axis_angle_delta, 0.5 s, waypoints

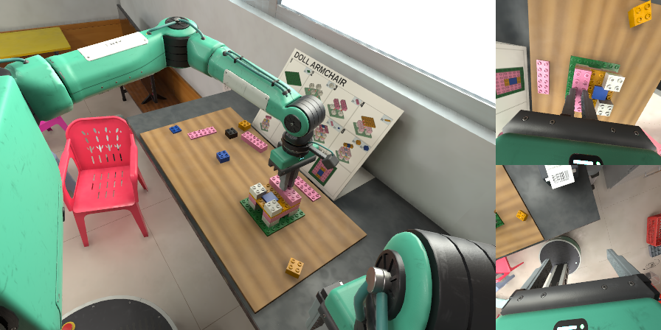R 441 -335 268, 0 0 -100, 0 -100 0, 110. L 623 69 97, 1 0 -100, -98 -18 -1, 12. Base. Camera 288 -346 642, 34 64 -69, 92 -39 8

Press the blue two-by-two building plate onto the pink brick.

right position: 0.2 0.0 0.0; rotation: -0.08 1.00 0.05 0.2
left position: -1.3 2.4 2.4; rotation: 0.65 -0.22 0.73 0.6; gripper: 4.7
base: 0.0 0.0 0.0
